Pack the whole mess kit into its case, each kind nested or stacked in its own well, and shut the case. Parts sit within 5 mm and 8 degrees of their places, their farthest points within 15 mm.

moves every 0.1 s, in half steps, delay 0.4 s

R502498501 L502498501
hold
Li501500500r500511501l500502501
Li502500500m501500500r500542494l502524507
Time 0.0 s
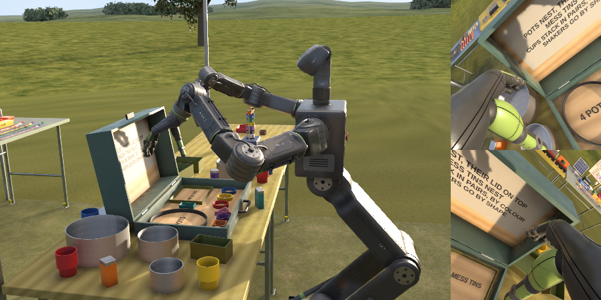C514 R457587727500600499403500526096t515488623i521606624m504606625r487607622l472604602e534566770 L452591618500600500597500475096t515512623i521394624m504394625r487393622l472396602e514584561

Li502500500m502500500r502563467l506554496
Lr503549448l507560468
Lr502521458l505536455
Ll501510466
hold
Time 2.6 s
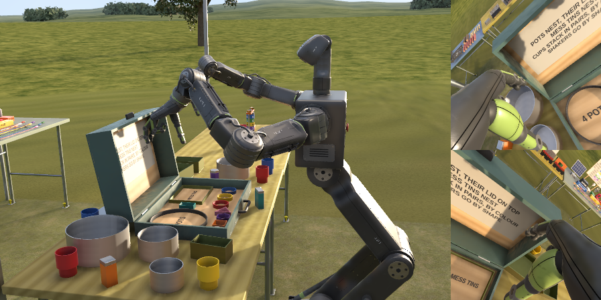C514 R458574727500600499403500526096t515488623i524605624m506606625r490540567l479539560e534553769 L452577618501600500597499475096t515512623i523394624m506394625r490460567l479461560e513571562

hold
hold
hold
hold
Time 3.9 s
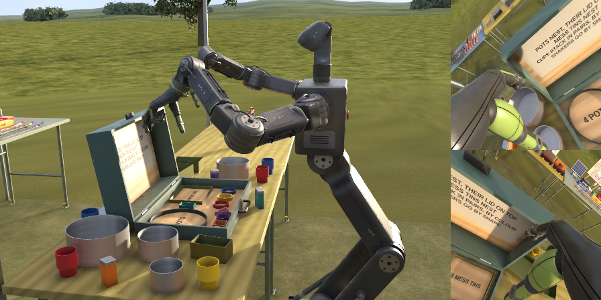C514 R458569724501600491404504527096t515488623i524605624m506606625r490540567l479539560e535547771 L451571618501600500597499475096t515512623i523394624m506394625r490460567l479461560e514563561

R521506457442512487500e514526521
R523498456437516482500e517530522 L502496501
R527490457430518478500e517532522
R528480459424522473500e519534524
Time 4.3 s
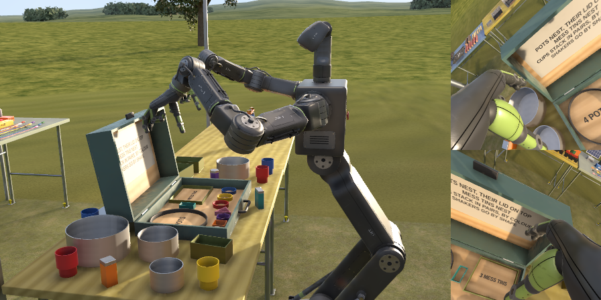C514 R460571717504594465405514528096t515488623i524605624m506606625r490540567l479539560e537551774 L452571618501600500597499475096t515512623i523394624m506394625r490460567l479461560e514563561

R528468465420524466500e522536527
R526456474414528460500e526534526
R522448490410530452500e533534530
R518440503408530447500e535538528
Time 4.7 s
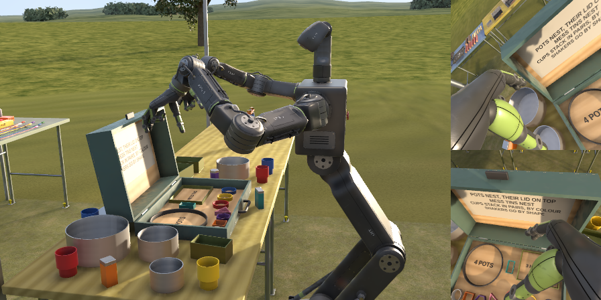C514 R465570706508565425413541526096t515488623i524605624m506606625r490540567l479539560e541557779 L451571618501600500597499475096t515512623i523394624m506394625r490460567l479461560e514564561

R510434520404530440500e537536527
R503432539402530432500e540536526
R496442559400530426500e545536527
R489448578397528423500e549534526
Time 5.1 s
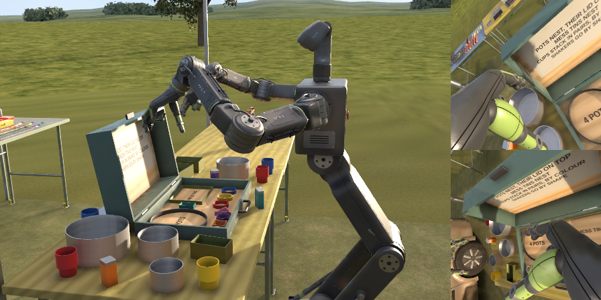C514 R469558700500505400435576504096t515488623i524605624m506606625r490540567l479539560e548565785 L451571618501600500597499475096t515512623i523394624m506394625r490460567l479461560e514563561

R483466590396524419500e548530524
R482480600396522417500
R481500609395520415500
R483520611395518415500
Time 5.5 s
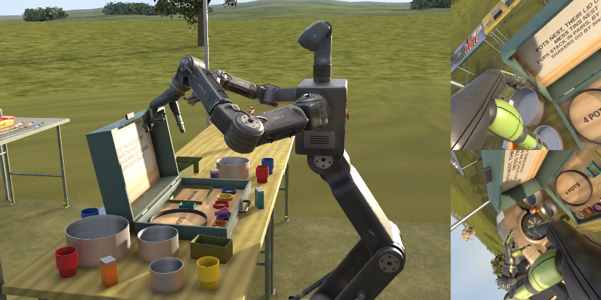C514 R467542711464446424474584452096t515488623i524605624m506606625r490540567l479539560e558571791 L451571618500600500597499475096t515512623i523394624m506394625r490460567l479461560e514564561

R487540610393516416500
R494556604394516417500
R504572596394518419500
R515582589397520423500
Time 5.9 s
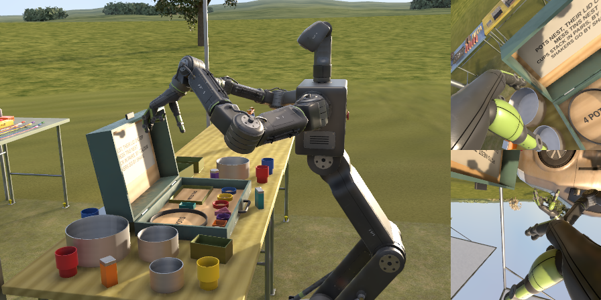C514 R461540735418445482500532405096t515488623i524605624m506606625r490540567l479539560e569576796 L452571618501600500597499475096t515512623i523394624m506394625r490460567l479461560e514564561

R527594584405524427500
R545600581416528430500
R565604584431534432500e577472514
R581600583447538436500
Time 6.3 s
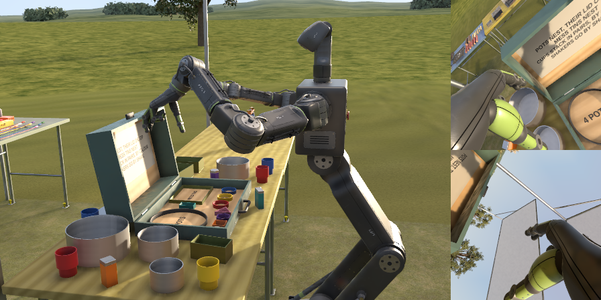C514 R459556759401503516484457411096t515488623i524605624m506606625r490540567l479539560e581577800 L452571618501600500597499475096t515512623i523394624m506394625r490460567l479461560e514564561

R592594578461538440500
R600584570468536445500
R603574556471534450500
R602564546474532453500
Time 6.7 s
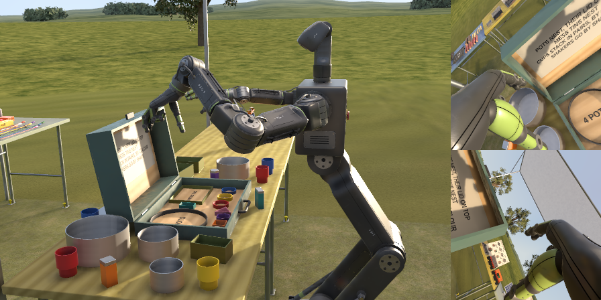C514 R471580777423561518439436454096t515488623i524605624m506606625r490540567l479539560e597571802 L452571619501600500597499475096t515512623i523394624m506394625r490460567l479461560e514563561

R599554537477530456500
R594542526479530462500
R588534519482526466500
R580528513484522471500
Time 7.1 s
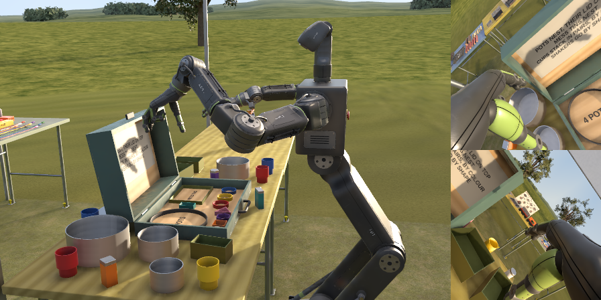C514 R494599791457589516410458488096t515488623i524605624m506606625r490540567l479539560e612561802 L452571619500600500597499475096t515512623i523394624m506394625r490460567l479461560e514563561

R569520508487520477500
R555516505490518480500
R542510503491512484500
R529506500495508489500
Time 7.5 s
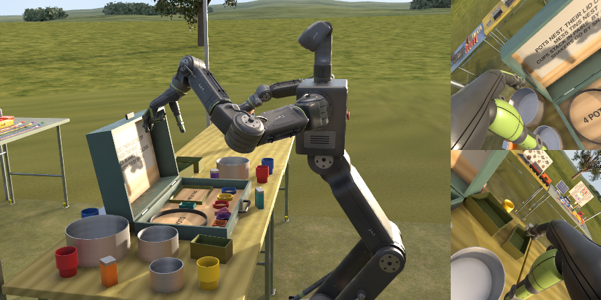C514 R515609796485599507402484512096t515488623i524605624m506606625r490540567l479539560e622553799 L452571619500600499597499475096t515512623i523394624m506394625r490460567l479461560e514564562

R516500500498504494500
R508498500 L504498499
hold
hold
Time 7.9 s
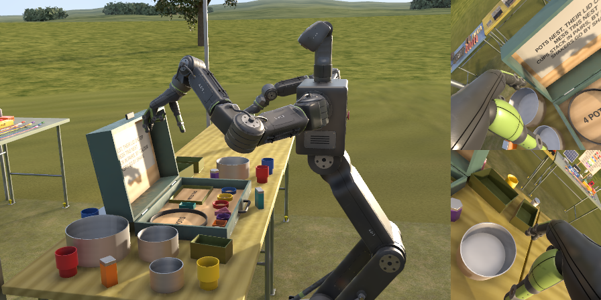C514 R526612797499600501403498524096t515488623i524605624m506606625r490540567l479539560e625549797 L452571619500600499597499475096t515512623i523394624m506394625r490460567l479461560e514564562

R501498498500500500500
hold
R498498499t500506501i500491501m500493500 Lt500494501i500509501m500507500
R488500493501500502500t500512501i500485501m500488500 L507502504500506500500t500488501i500515501m500512500
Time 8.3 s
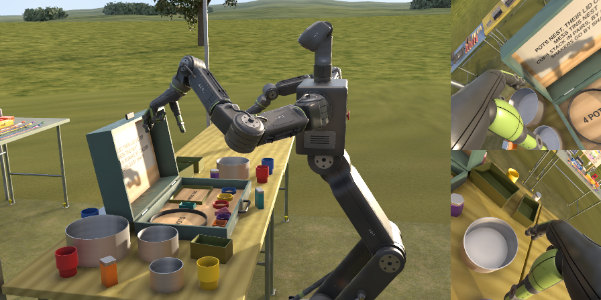C514 R528612797500600500403500526096t515488623i524605624m506606625r490540567l479539560e626549797 L452571619500600499597499475096t515512623i523394624m506394625r490460567l479461560e514564562

R472504487501502504500t500513501i500487500m500488500 L515508508500512500500t500487501i500513500m500512500
R453510480502504508500t500513500i500489500m500488500 L523514516500520500500t500487500i501511500m500512500
R435514475503504510500t500513500i500488500m500488500 L531518522500526500500t500487500i501512500m500512500
R419516469503506512500t500513500i500488500m500488500 L537522527500532500500t500487500i500512500m500512500
R410518467504506513500t500512500i500488500m500488500 L542524530502536499500t500488500i500511500m500512500
R407518464504506513500t500510500i500488500m500488500 L544526531502538499500t500491500i500505500m500505500
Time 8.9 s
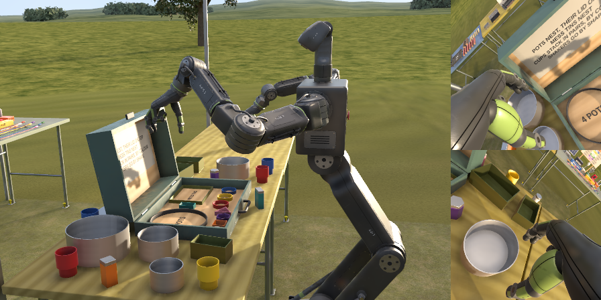C514 R523613795498600501404498527076t515501624i524590625m506594625r490540567l479539560e621554800 L454572620501600499595499469076t515499624i523410625m506406625r490460567l479461560e515564561

R407518464504506513500t500509500i500489500m500488500 L544526531501538502500t500498500i500503500m500505500
R407518464504508515500t500509500i500495500m500493500e412564489 L542526530501538502500t500498500m500504500
R407520464506508515500t500503500i500497500m500495500e410558482 L542526532502538499500t500498500i500503500r500500499l500500499
R404520462506506513500t500504500m500496500 L544526531501538498500t500501500i500501500m501500500l500499500
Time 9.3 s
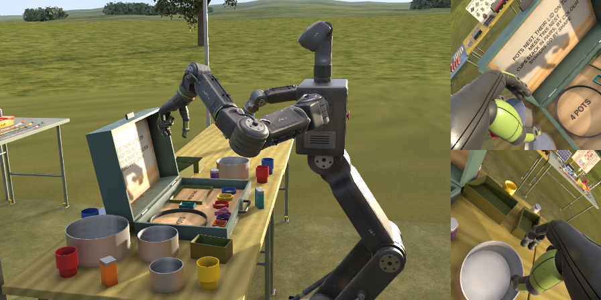C514 R505618789490599503405490530045t515516624i524575625m506578625r490540567l479539560e603569802 L461578627501600499585499447045t515484624i524425625m506422625r490460567l479461560e518567558

R407520464506506513500t500501500i500498500m500499500 L542526532500538500500t500499500m501500500
R407520464506506515500t500507499i500496499m500497499r500500498l500500499 L542526532500538500500i500499500
R407522464506506515500t500503499i500498499r500500499 L544526531502536499500
R409528465506506513500t500501500i500501500m500499500l500499500 L545526533502538499500l500501500
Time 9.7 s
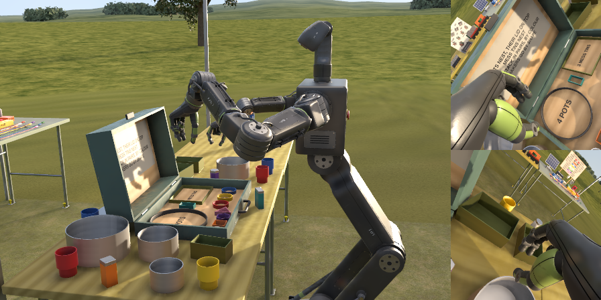C514 R484622782481598507408480535028t515525624i524566626m506568625r490540567l479539560e584582799 L470584634500600499567500425039t515481624i524427625m506426625r490460566l479461559e520569557

R419538469505506511500l500500501 L543526534500538500500
R442554479503504510500e453532457 L543526534500538500500
R468564488502502506500m500501500 L545528533500538500500
R489554497 L545526533500536500500
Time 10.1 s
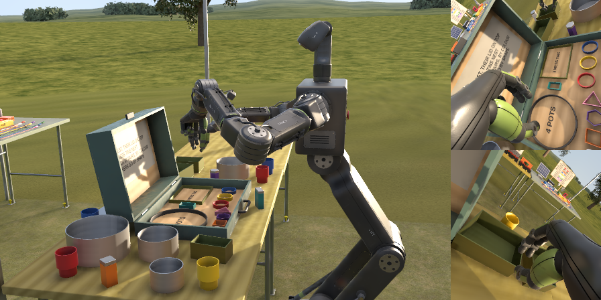C514 R463627774472595512412470538020t515529624i524563625m506565625r490540566l479539559e566593789 L479590640500600500543500410039t515480624i524426625m507426625r490460566l479460560e519572558

R500536500501500502500 L545524533500536500500e484514519
R505518503 L542526532502538499500
L543526534502538499500
L543528534500538500500
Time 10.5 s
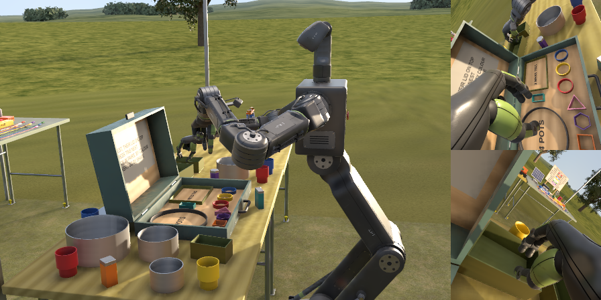C514 R451639770468594514415465539023t515528624i524565625m506566625r490540566l479539560e559599781 L487596648500600499516499401039t515480624i524426625m507426625r490460566l478461560e517576561

L542526532500536500500
L542526532500536500500
L543526534500538500500
L543526534500538500500
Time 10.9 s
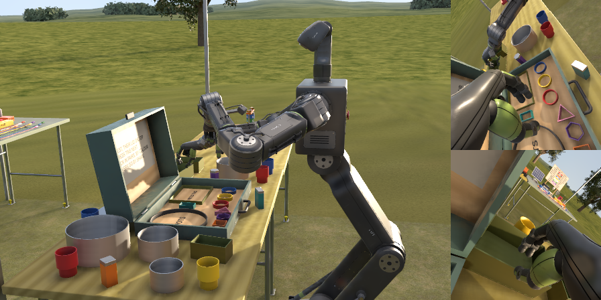C514 R451643770467593515415464539023t515528624i524565625m506566625r490540566l479539560e560600781 L496602655500600500488500401039t515480624i524426625m507426625r490460566l478461560e513580566

L543526534500538500500
L542526532500536500500
L542526532500536500500
L542526532502538499500
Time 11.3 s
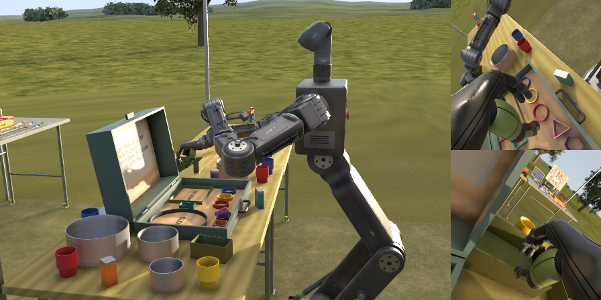C514 R451643770467593515415464539023t515528624i524565625m506566625r490540566l479539560e560600781 L505608662500600500461500408039t515480624i524426625m507426625r490460566l478461560e508586574

L542526532500538500500
L544526531500538500500
L542526532500536500500
L542526532502536499500
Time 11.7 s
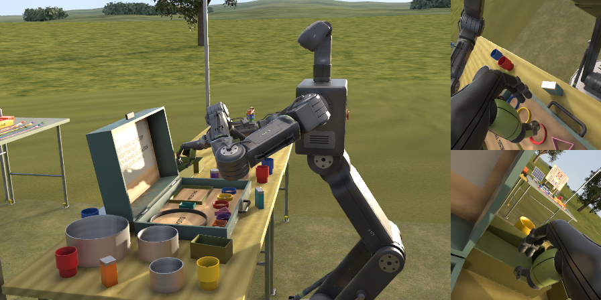C514 R451643770467593515415464539023t515528624i524565625m506566625r490540566l479539560e560600781 L514614669500600499437500422039t515480624i524426625m507426625r490460566l478461560e504591584

L542526532502536499500
L542532532500538500500
L542542530500536500500
L531558522500526500500
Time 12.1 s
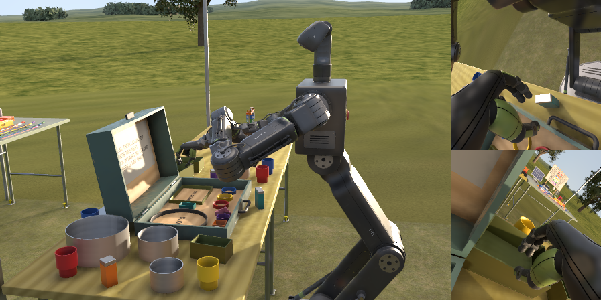C514 R451643771467593515415464539023t515528624i524565625m506566625r490540566l479539560e560600781 L522620676500600499418500443039t515480624i524426625m507426625r490460566l478461560e502596597

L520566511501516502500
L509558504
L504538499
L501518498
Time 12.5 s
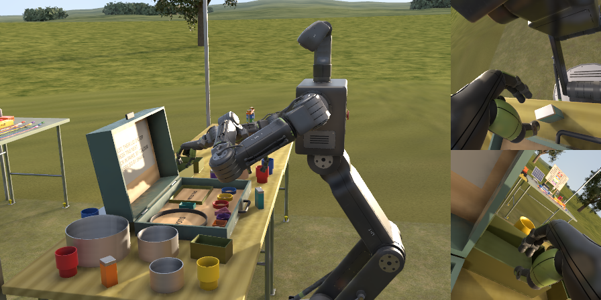C514 R451643771467593514415464539023t515528624i524565625m506566625r490540566l479539560e560600781 L531629683501600499406500466039t515480624i524426625m507426625r490460566l478461560e502601608

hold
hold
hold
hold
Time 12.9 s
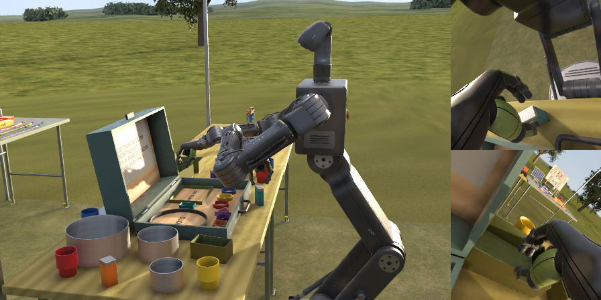C514 R451643771467593514415464539023t515528624i524565625m506566625r490540566l479539560e560600781 L532640684500600499404500471039t515480624i524426625m507426625r490460566l478461560e505605608

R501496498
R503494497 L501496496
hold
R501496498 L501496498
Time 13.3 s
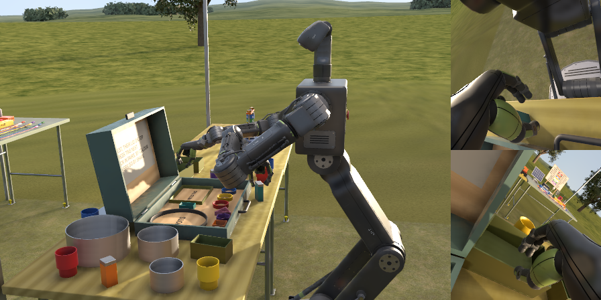C514 R451643771467593514415464539023t515528624i524565625m506566625r490540566l479539560e560600781 L532640684500600499404500471039t515480624i524426625m507426625r490460566l478461560e505605608

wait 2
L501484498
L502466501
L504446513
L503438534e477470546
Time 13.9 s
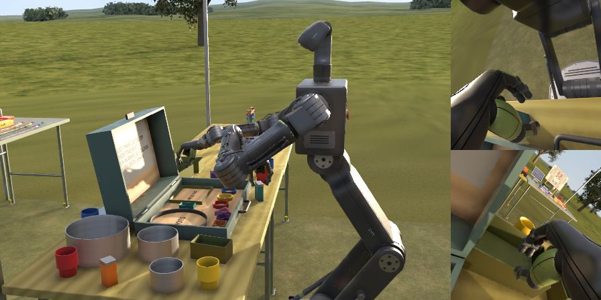C514 R451642770467593514415464539023t515528624i524565625m506566625r490540566l479539560e560600781 L532640684500600499404500471039t515480624i524426625m507426625r490460566l478461560e504605608

L506460567499502498500e484478575
L509492591e495490595
R502498499 L508530581
L504554553
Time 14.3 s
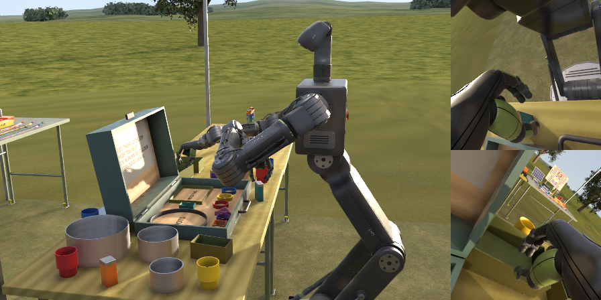C514 R451642770467593514415464539023t515528624i524565625m506566625r490540566l479539560e560600781 L532632686500600499404500471039t515480624i524426625m507426625r490460566l478461560e501600613

L504556522502500501500
L503542503
L501520498
L501506498
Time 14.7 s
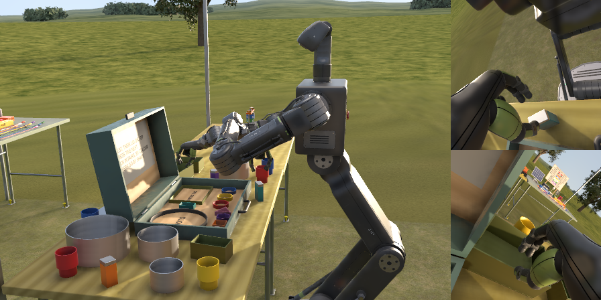C514 R451643771467593514415464539023t515528624i524565625m506566625r490540566l479539560e560600781 L533633703501600498404500472039t515480624i524426625m507426625r490460566l478461560e502601629

hold
hold
L501506498
L501518498
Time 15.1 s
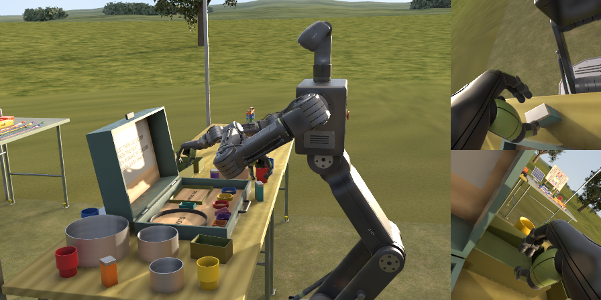C514 R451642770467593514415464539023t515528624i524565625m506566625r490540566l479539560e560600781 L534641705500600499404500472039t515480624i524426625m507426625r490460566l479461560e504603629

L499530496
L499534498t500494500i500506500m500506500
L499532498t500498500i500501500m499501500
L501524498t500493499i500503499m499503499r500500499l500499499
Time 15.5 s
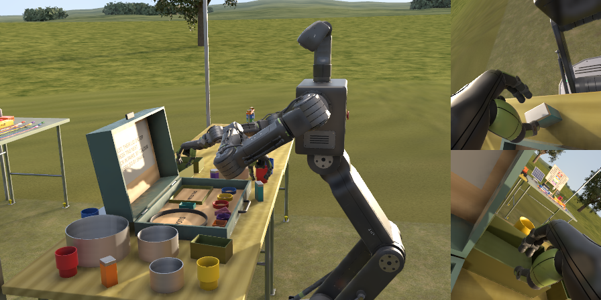C514 R451642770467593514415464539023t515528624i524565625m506566625r490540566l479539560e560600781 L534642705500600499404500472039t515480624i524426625m507426625r490460566l478461560e505604629

Lt500496500i500505500m500505500r500500501l501500500
L501502498t500496500i500504500m500505500r500500501
Lt500497500i500504500m500504500
Lt500496500i500505500m500505500
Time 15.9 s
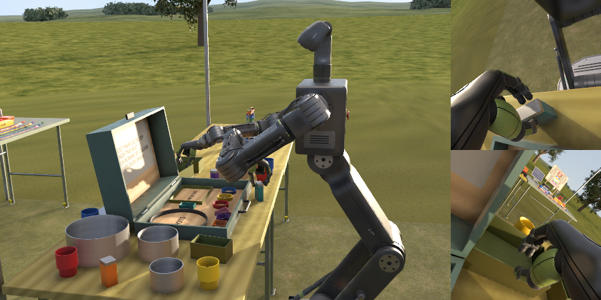C514 R451642770467593514415464539023t515528624i524565625m506566625r490540566l479539560e560600781 L533649705500600499404500472033t515477624i524429625m506429625r490460566l478461560e506607628

Lt499500500i499500500m500501500
Lt500494499i499502500m500502499r500500499l500500499
Lt501488497i499504499m500504498r500500497l500500497
Lt501485495i500506498m500507497
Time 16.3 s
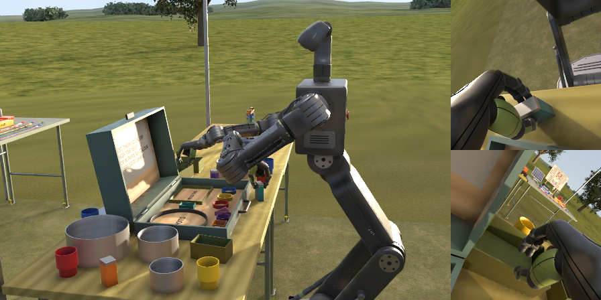C514 R451642770467593514415464539023t515528624i524565625m506566625r490540566l479539560e560600781 L533650705500600499404500472023t515472624i524434625m506434625r490460566l479461560e506607628

Lt501487496i500506498r500500497l501500497
L501496498t501487496i499508498m499509497r500500497l501499497
L501484498r500500497
L501468498r500500497l500500498
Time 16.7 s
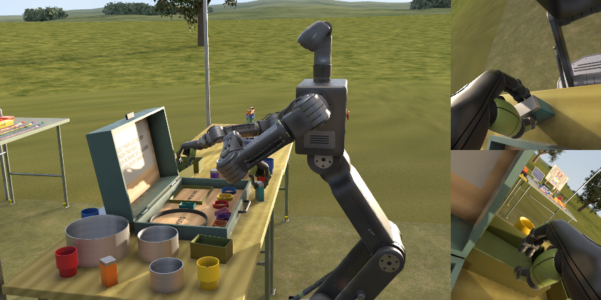C514 R451642770467593514415464539023t515528624i524565625m506566625r490540566l479539560e560600781 L533650705500600499404500472019t515469624i523435625m506435625r490460564l479461558e506607628

L499444496t501486496m500507498r500500497l500500498
L493426496499498502500
L479412491500490500500
L463410485500484500500r500499498l500499499
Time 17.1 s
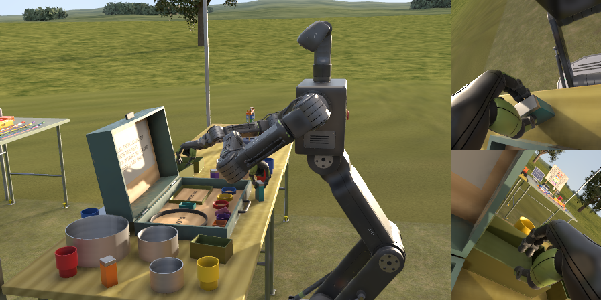C514 R451642770467593514415464539023t515528624i524565625m506566625r490540566l479539560e560600781 L533648705500600499404500472018t516469624i523436625m506436625r490460561l479460555e506606628

L442426477500476500500
L427450470500468500500
L419476469500464500500m500508497r499499499l500499499
L417494469500464500500
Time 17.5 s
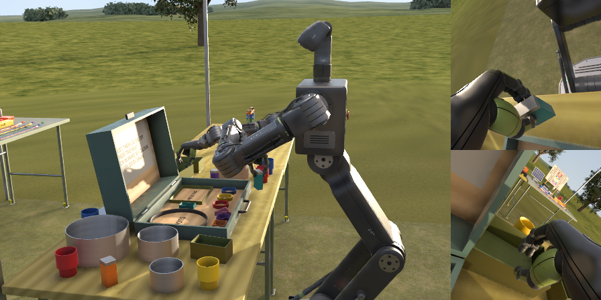C514 R451642771467593514415464539023t515528624i524565625m506566625r490540566l479539560e560600781 L530632704500600499406500467018t515469624i523436625m506436625r490460558l479460553e501599627

L419504469500464500500e496490449
L418508467500464500500r500498499e499490451
L416508467500464500500
L418508467500464500500
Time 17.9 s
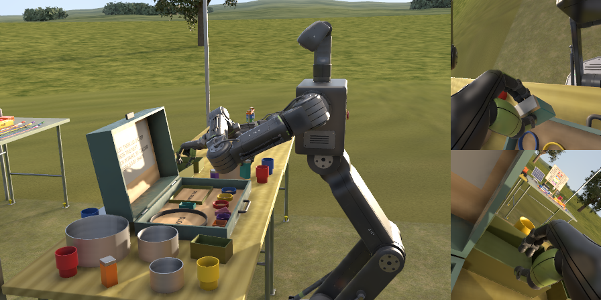C514 R451642770467593514415464539023t515528624i524565625m506566625r490540566l479539560e560600781 L514623698500600499416500446018t516469624i523436625m506436625r490459557l478459551e498595616

L416508467498464501500
L416508467499464502500
L417508469501464502500
L417508469501464502500
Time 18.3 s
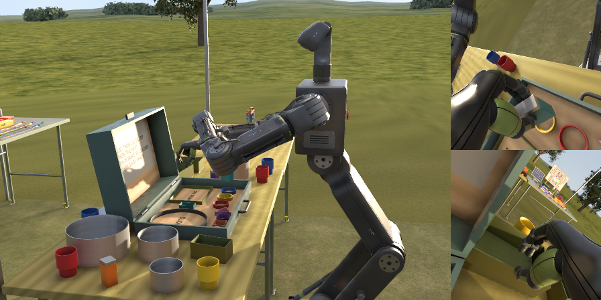C514 R451642770467593514415464539023t515528624i524565625m506566625r490540566l479539560e560600781 L496625692501600499433500426018t516469624i523436625m507436625r490457556l478459551e499594606

L419510469500464500500
L423516470500466500500
L439538475501472502500
L460554484499482502500
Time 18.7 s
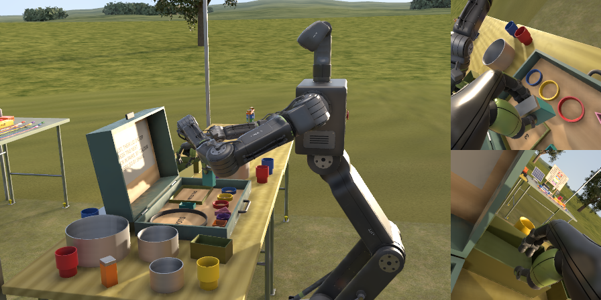C514 R451642770467593514415464539023t515528624i524565625m506566625r490540566l479539560e560600781 L477627685501600499456500410018t516469624i523436625m507436625r490457556l478459551e499593601

L483552492498492501500
L495536497
L502518499501500502500
hold
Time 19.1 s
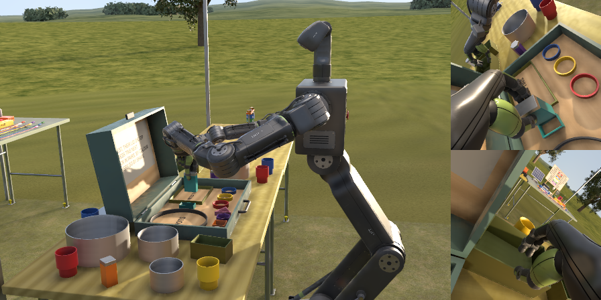C514 R451642770467593514415464539023t515528624i524565625m506566625r490540566l479539560e560600781 L462634679501600499477499403018t516469624i523436625m507436625r490457556l478459551e500594600

hold
hold
R504506501 L501502498502498501500
R507518504502502499500 L501508498507498502500
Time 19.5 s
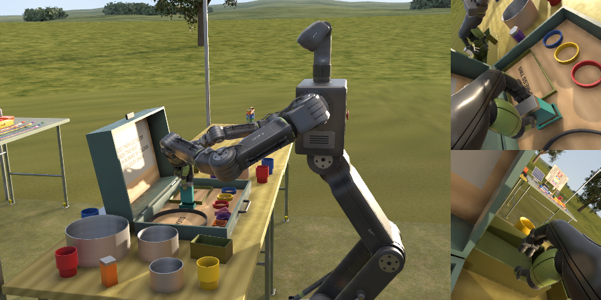C514 R451642770467593514415464539023t515528624i524565625m506566625r490540566l479539560e560600781 L461641679500600499479499402018t516469624i523436625m507436625r490457556l478459551e501596600

R507532504 L501518498e505506495
R504538501t500505500i500496500m500495500 L501524498502498501500
R502534499 L502524499
R502526499t500505500i500495500m500495500 L504522499t501488497i499506498m499506497
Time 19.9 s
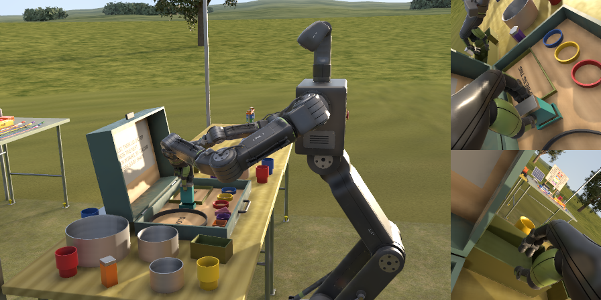C514 R452644771468593515415464540023t515528624i524565625m506566625r490540566l479539560e561601781 L461642679499600501480501402018t516469624i523436625m507436625r490457556l478459551e502597599

R504512499t500504500i500495500m500495500 L502510499t500496499i500502499m500502499
Rt500504500i500495500m500495500 Lt500501500i500499500m500499500
R502496499t500504500i500495500m500495500 Lt500503500i500497500m500497500
Rt500504500i500495500m500495500 Lt500505500i500495500m500495500
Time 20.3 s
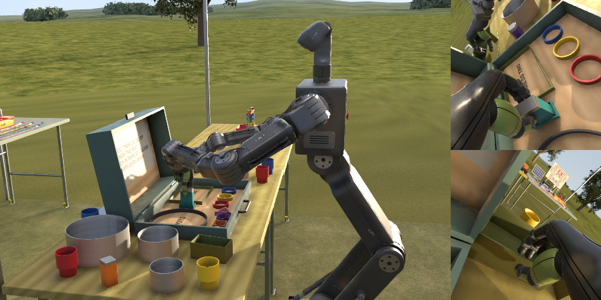C514 R452652771468593516415464540014t515533624i524561625m506561625r490540566l479539560e561604779 L461647679499600502481502402018t515470624i523436625m506436625r490457556l478459551e503599599

Rt500504500i500495500m501500500 Lt500506500i500494500m500494500r500502504l500501501
Rt500505500i500495500m500501500 Li500496500m500496500r500501504l501502505
Rt500503499i499498499m500497499 Lr500502507l500501504
Rt501509496i498495497m499493497r500500498l500500498 Ll500501503
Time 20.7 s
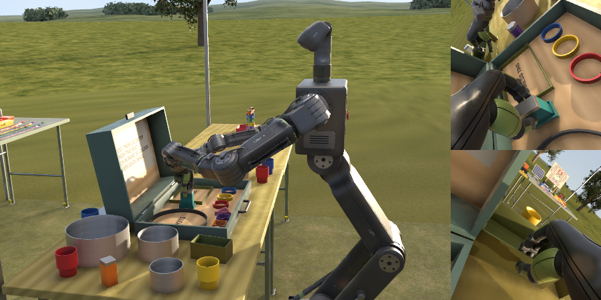C514 R452652771468593516416464540003t515537624i524555626m506556626r490540566l479539560e561604779 L461647679499600502481502402025t515473624i523433625m506433625r490457556l478459551e503599599

Rt502515494i497491496m499491496r500500497l501500497 Lr500500503l500500502
Rt502516493i498491496r500500497 Lr500500502
Rt502516494r500500497l501501497 Lr500500502l501500502
Rm500492496r500500497 L502496499r500500502
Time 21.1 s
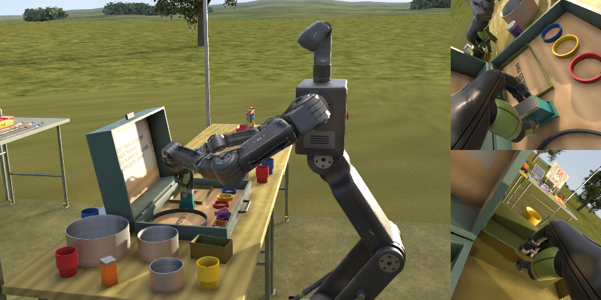C514 R453652771468593516415464540000t515539624i524554626m506555625r490540565l478539559e561604779 L461647679499600502481502402033t515477624i523429625m506429625r490460563l478460555e503599599

Rr500500497l500500498 L502482499l500500502
Rr500500497l500500498 L501464498r500500501
L500440492500498500500l500500501
R502494499r500501498l500501498 L498426484500492500500t500507500i500493500m500493500
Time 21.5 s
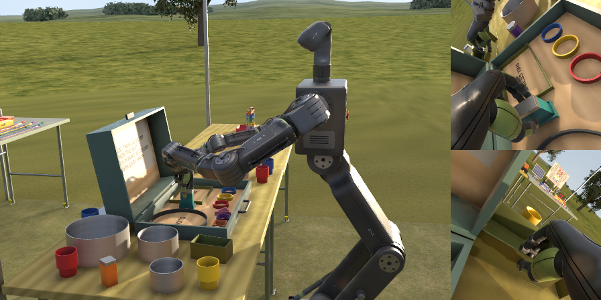C514 R453653771468593516415464540000t515540624i524553625m506554625r490540561l479540556e561604779 L461647679499600502481502402033t515477624i523429625m506429625r490460565l479461558e503599599

R502480499 L490436463500480500500t500508500i500492500m500492500
R502462499 L483456440499470498500m500494500
R501434498502500501500r500501499l500501498 L480478429501464498500
R501412498503500503500e495468520 L480492427500462500500
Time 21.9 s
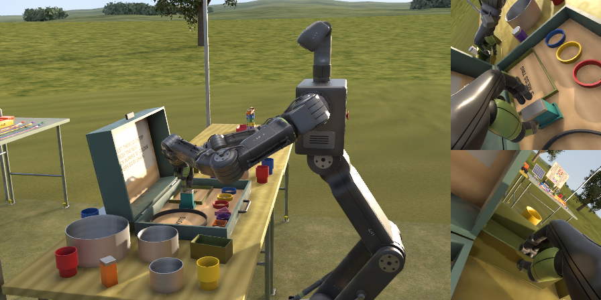C514 R453653771468593516415464540000t515540624i524553625m507554625r490540558l479540553e561604779 L460637677499600502483502401037t515479624i523427625m506427625r490460566l478461559e502595596

R501394498502500506500e494460522 L480498427500462500500
R502384499502500506500t503515494r499501499e491458521 L480500429500462500500
R504382499502500506500e488458518 L480500429500462500500
R508382500e490460515 L480500429500462500500
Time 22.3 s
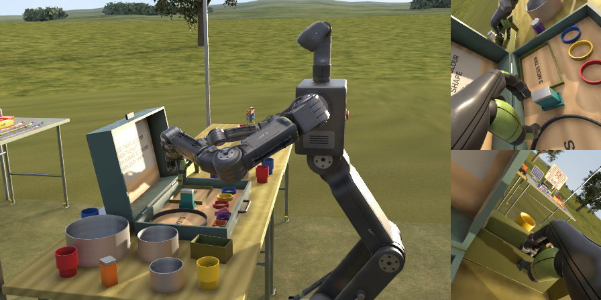C514 R452641771467593516416464539000t515540624i524554625m507555626r490541557l478542551e561600782 L456631664499600502509502400049t515485624i523421625m506421625r490460566l478461559e506593584

R523386500501498504500e502460520 L480498429500462500500
R542398501502498506500e518462528 L480498429498462501500
R573426502501496504500e546470537 L482500428498462501500e523480464
R598450502501494502500e572476542 L480498429500462500500
